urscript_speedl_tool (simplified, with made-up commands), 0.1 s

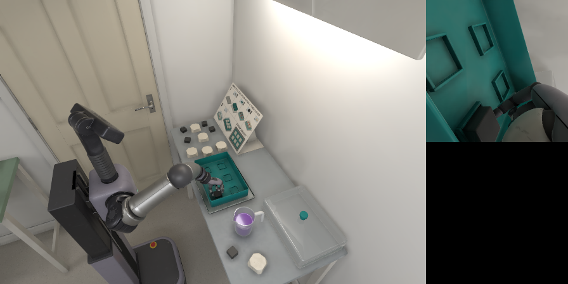R -8 1066 752, 12 94 -32, 94 0 33, 25, tips 12 14 104, 12 64 105, 5 38 52, -8 36 47. Base. Camera 1099, -2 68 73, 100 3 0

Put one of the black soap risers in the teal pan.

speedl(in_tool([-0.118, -0.020, -0.146, -0.01, 0.22, 0.61]), a=5)
rq_move(147)
set_thumb([-0.001, -0.036, 0.000])
set_index([0.000, 0.027, 0.000])
set_middle([0.000, -0.010, 0.040])
set_ring([0.000, -0.010, 0.030])
set_base([0.000, 0.000, 0.00])
